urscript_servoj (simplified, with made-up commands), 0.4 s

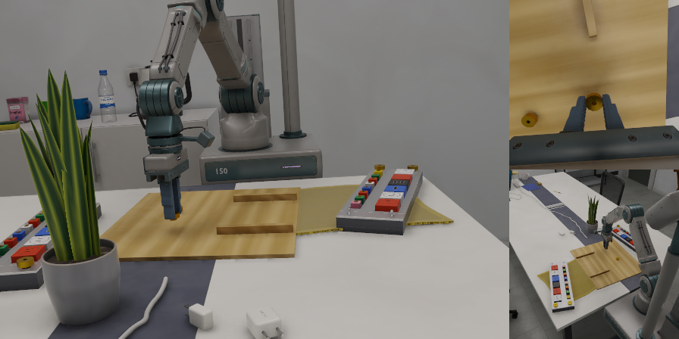R joints 13 44 1 86 -1 49 -90, 632 -123 54, 0 0 -100, 98 -19 0, 24. Torso joints 431. Base. Camera 1643 88 355, -97 -4 -22, -3 100 -7
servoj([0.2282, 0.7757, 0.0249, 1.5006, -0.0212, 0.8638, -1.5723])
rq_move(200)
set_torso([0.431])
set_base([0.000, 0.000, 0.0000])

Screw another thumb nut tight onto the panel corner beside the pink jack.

servoj([0.1708, 0.7154, 0.1339, 1.5160, -0.1080, 0.9167, -1.7800])
rq_move(255)
set_base([0.000, 0.000, 0.0002])
